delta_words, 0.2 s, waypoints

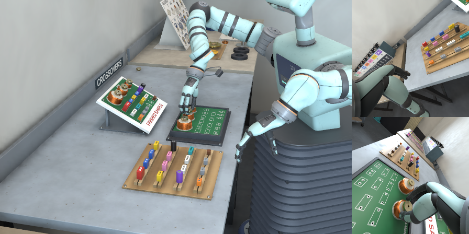R 54 630 1459, 0 100 1, -54 1 -84, 30, tips 13 18 105, 18 61 106, 3 60 106. L 209 544 977, 0 100 0, 97 0 25, 81, tips 13 10 103, 18 -89 104, 3 -90 105. Base. Camera 1538, 0 41 91, 100 -1 0

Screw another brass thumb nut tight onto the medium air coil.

R left 2 up 1 near 1 tipnear 1 ccw 5 open 1t500499500i500500500m500499500 L right 0 B500500500
